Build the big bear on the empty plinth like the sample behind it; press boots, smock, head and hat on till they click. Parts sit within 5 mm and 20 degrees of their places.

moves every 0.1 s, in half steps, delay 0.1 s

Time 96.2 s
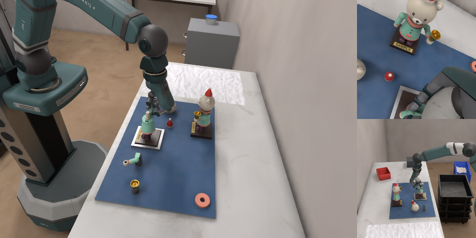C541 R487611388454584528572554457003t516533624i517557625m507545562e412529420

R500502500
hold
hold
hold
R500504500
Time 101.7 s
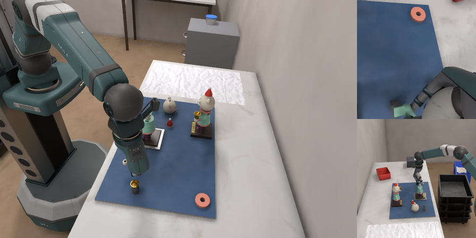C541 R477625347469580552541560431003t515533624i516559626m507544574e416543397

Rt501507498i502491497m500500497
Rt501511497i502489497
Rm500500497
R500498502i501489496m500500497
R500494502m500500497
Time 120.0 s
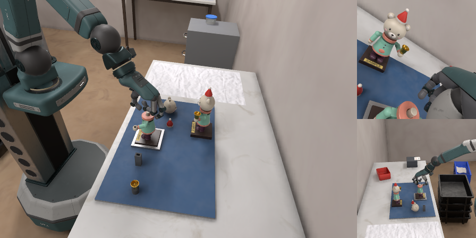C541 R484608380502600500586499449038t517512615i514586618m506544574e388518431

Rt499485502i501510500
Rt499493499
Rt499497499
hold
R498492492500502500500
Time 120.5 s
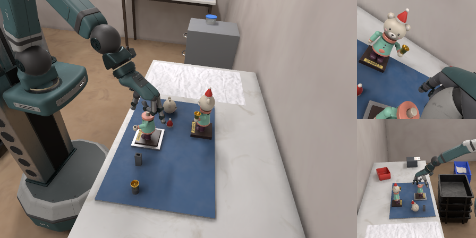C541 R484608380502600500586499449071t516489623i515605624m506544574e388518431

R498478482500504500500
R497476460500508500500t500516501i500489501
R497490433500512502500t500517501
R496510413500514502500t500515501i500486501
R494524401498516500500t499512500i500487500
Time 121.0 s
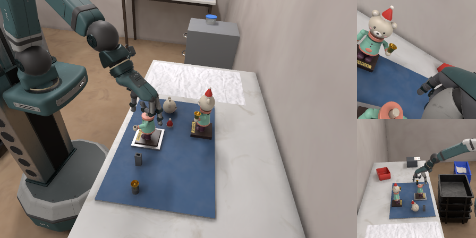C541 R484605372502600501583499444055t516500624i515596625m506544574e389519429

R491532397498516500500t499514500i500487500
R489538398500516500500t500513500i500488500
R490542402500516500500t500511500i500488500
R492540410498512500500t500499500i500498500
R492538422498510500500t500503499i500495499m500500499
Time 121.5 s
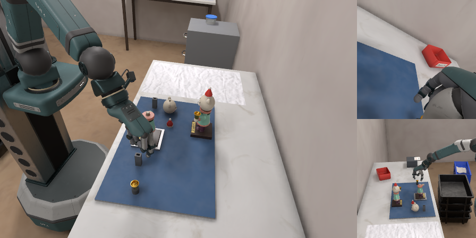C541 R482613347501600501574500432027t515518625i515577625m506544574e398524417

R493534434498508500500t500502500i500495500m500500501
R495528450500506500500i500495500
R495522462500504500500t500503500m500500501
R497514476t500503500i500497500
Rt500502500i500499500
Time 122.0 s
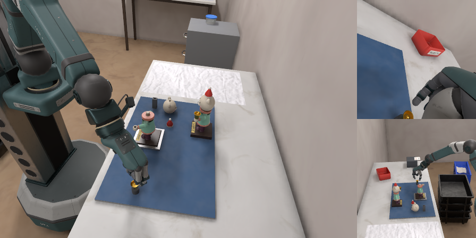C541 R481622331500600500569501428021t515521624i515571625m506544574e404530407

Rt500503500i500497500m500500499
R498500500500500500500t500501500i499500500m500499500
Ri500501500m500500501
R500506500t500499500i500501500m500500501
R500514500
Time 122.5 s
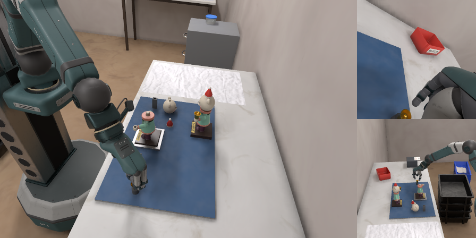C541 R481622330500600500569500427018t515524624i515570625m506543575e404530406

R500522500
R500522500
R500518500t500503500i500498500m500500499
R500512500t501507499i501494499m500500497
R500508500t500502500i500498500m500500499
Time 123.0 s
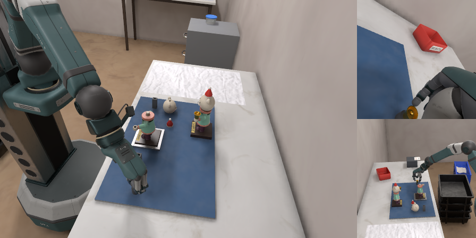C541 R481627330500600500569500427017t515524624i515570625m506543574e405532404

R500504500t500505499i500495499m500500499
Rt499498500i499501500m500500502
hold
hold
Rt500503501i500497501
hold
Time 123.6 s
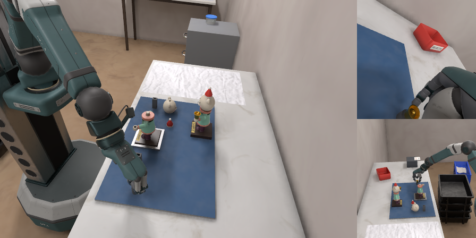C541 R481628330500600500569500427015t515526624i515568625m506543574e406532404

Rt500504500i500496500
Rt500506500i500494500
Rt500506500i500494500
Ri501494500
Rt500501499i500497499
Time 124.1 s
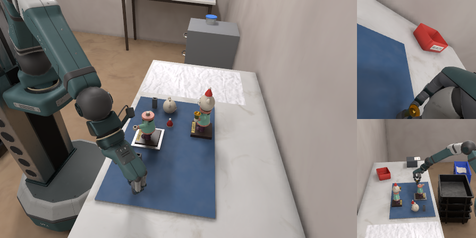C541 R481628330500600500569500427005t515533625i515561626m506543574e406532404

Rt500505498i501494498m500500499
Rt501509497i501491497m500500497
Ri501492498
Rm500500497
Rm500500497
R500492500m500500497
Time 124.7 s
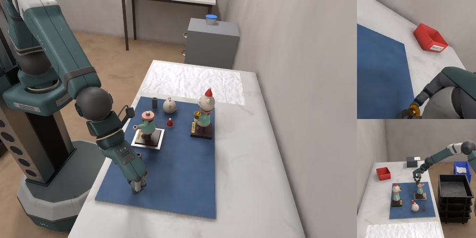C541 R481628330500600500569500427003t515533624i516560626m506543572e406532404

R500478500m500500497
R499464504
R497458513502502498500m500500497
R495454532503502497500
R493450557503500497500
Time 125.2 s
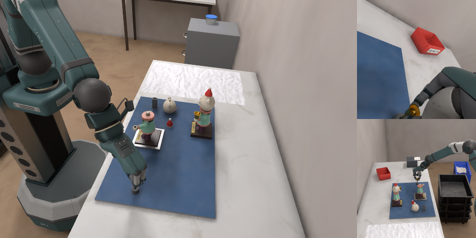C541 R481622331500600501568500427003t515533624i516560626m507544568e404530407

R489450578505500497500i501492497m500500497
R486454591505498497500
R487458593505498497500
R486464591505496497500m500501498
R488470583505496497500
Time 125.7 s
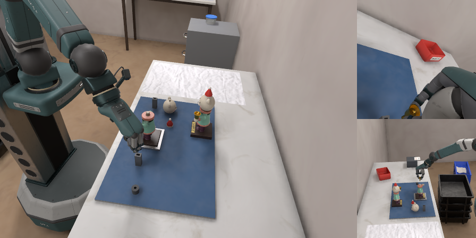C541 R478610351504600504569500428003t515533624i516559625m507544564e393521421

R492478572505496497500
R495484557
R495492542504500499500
R498498527504500499500
hold
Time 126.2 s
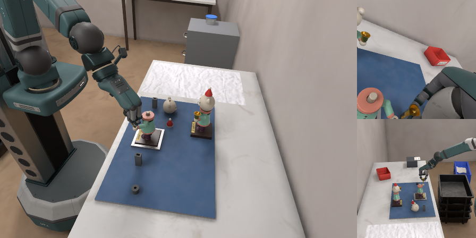C541 R475604367506599508571501429004t515533624i516559625m507545562e384518431

hold
hold
hold
R500502502498498498500
R500504502495496497500
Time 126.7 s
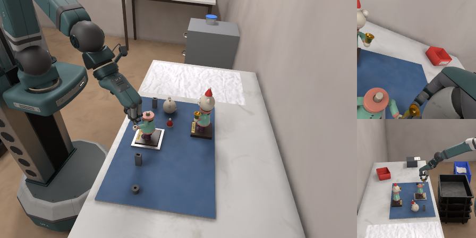C541 R475604369507599508571501429004t515533624i516559625m507545562e384517431

R500504502493494497500
R502502500493494497500
R500504500
R500508500
R500512502
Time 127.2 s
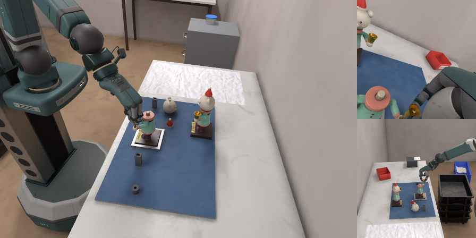C541 R475605369508600504573497432004t515533624i516559625m507545562e383517432

R500516502
R500516502
R502516500
hold
R500504500
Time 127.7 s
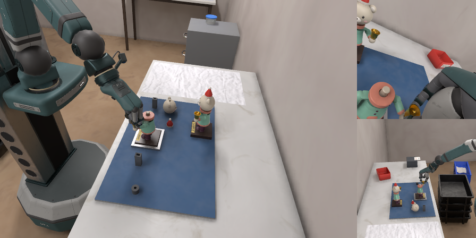C541 R476609369508600504573497432004t515533624i516559625m507545562e384518431

hold
hold
Rt501506498i501495498
Rt500502500i500498500
Rt500499500i500501500
Rt500496500i500503500
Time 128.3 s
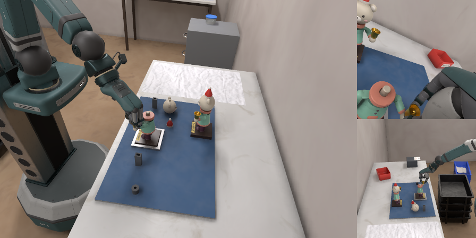C541 R476609369508600504573497432004t515533624i516560625m507545562e385518431

Rt500495500i500505500
Rt500490500i500510500m500499505
Rt500493500i500508500m500499504
Ri500504500m500499509
Rt500499500
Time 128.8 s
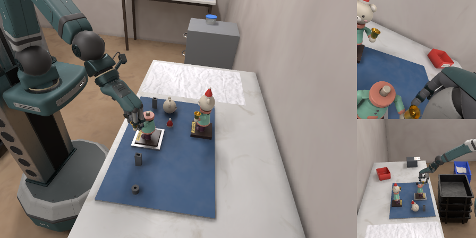C541 R476609369508600504573497432018t515524624i516569626m507544566e385518431

Rm500500506
R500498502500498500500t500495500i500505500
R506484507499494504500t500485500i500515500
R514468515500488508500m499500501
R524464525499480515500
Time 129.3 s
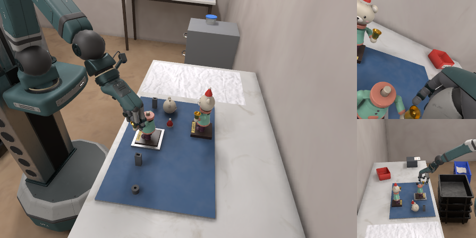C541 R476608370507600504575497433027t515518625i515576626m507543573e384518431

R532472534498474519500m500500501
R536480541499470521500
R537484545499468521500
R535486545499466521500
R534490548499466521500
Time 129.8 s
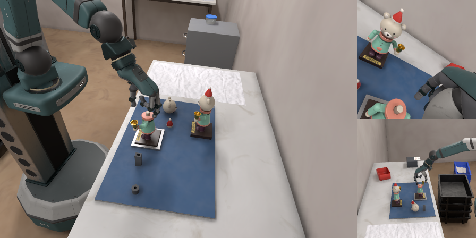C541 R483601378490599503588510453041t515508624i515585626m506543574e389518430

R534492548499466521500
R532494550501466520500
R530496551501466520500
R528496551500466518500
R528498551500466518500
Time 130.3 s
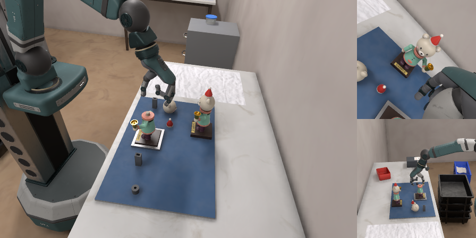C541 R491599390471596495594527482041t515508624i515585626m506543574e398521429

R526500551500466518500
R524504552500466518500
R524504552500466518500
R524508552500466518500
R522512552500464518500
